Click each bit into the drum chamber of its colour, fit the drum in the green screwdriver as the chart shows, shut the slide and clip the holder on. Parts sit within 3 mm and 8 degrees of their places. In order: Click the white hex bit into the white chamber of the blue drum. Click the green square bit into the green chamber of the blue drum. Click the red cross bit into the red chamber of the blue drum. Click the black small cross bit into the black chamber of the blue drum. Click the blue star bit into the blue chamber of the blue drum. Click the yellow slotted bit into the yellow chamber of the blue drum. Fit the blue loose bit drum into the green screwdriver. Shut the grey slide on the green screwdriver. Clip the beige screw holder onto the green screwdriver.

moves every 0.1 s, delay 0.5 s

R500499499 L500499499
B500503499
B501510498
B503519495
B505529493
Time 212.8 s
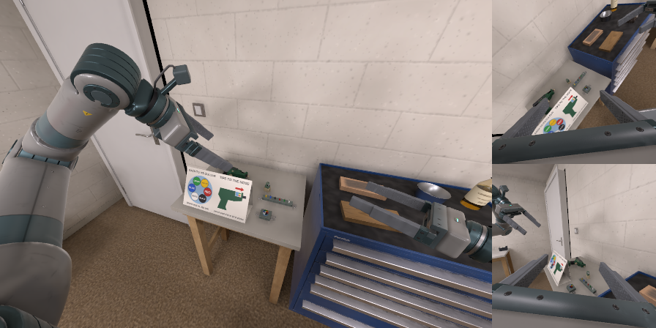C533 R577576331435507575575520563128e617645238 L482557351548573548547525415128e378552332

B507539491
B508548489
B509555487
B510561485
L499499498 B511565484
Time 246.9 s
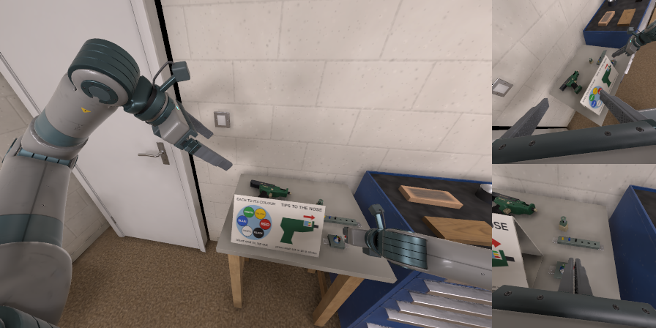C533 R595642346511574566599500484004e657571256 L481556351548573548547524415128e379551332

hold
hold
hold
R500500499
hold
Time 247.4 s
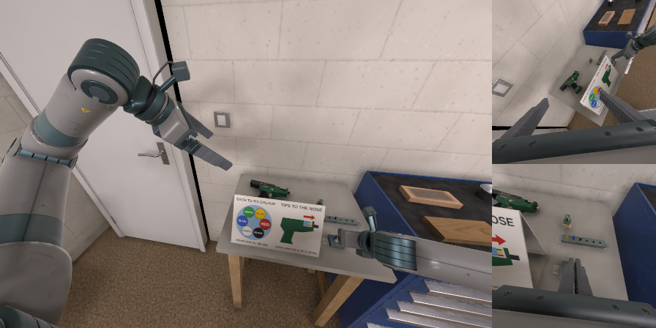C533 R594645346511574566599500484004e656574258 L481556351548573548547525415128e379551332

hold
R500500499500500500511
hold
hold
hold
R500498499497500500500
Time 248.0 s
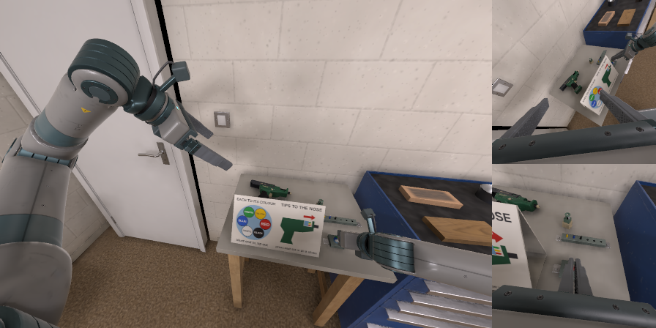C533 R594646346511574566599500484004e656574257 L481556351548573548547525415128e379551332

R500497499492500501500e497483511
R500495498485500502500
R500495498481500503500
R499494497478500504500
R499494496477500504500
R499494496477500504500
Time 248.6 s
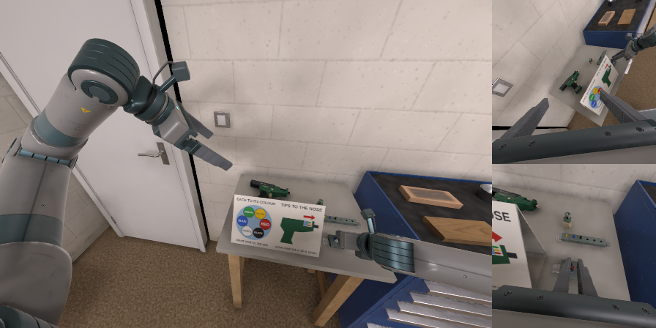C533 R594646346511575565599500484015e655573258 L481556351548573548547525415128e379551333

R499496496477500504500
R499497496477500504485
R499498496477500504500
R499498496478500504500
R498499496479500504500
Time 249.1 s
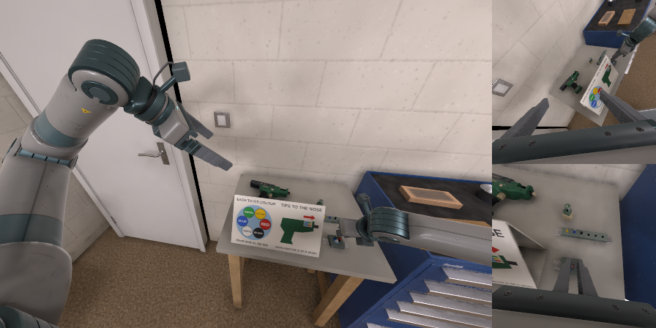C533 R594645345507590542599500484015e653562266 L481556351548573548547525415128e379551332

R498501497483500503500e484497523
R499506498
R500510498
R500512498
R500512498
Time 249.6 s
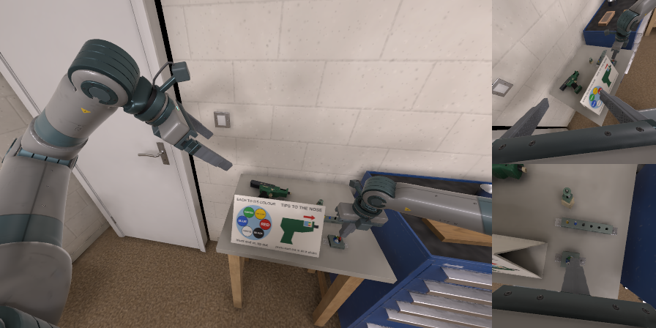C533 R594644344502599512599500484000e647558275 L481556351548573548547525415128e379551332

R500515499
R500514500
hold
hold
hold
